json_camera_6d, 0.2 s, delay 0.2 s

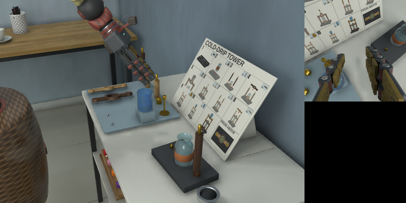R -16 -92 1076, 63 72 28, -15 46 -87, 42. Base. Camera 664, -2 -88 -48
{"arm": {"position": [-0.016, -0.092, 1.076], "rotation": [0.760, -0.513, -0.398, -0.147, 0.462, -0.875], "gripper": 0.042}, "base": [0.000, 0.000, 0.000]}

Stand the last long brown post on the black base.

{"arm": {"position": [-0.052, -0.145, 1.162], "rotation": [0.769, -0.568, -0.293, 0.009, 0.468, -0.884], "gripper": 0.042}, "base": [0.000, 0.000, 0.000]}
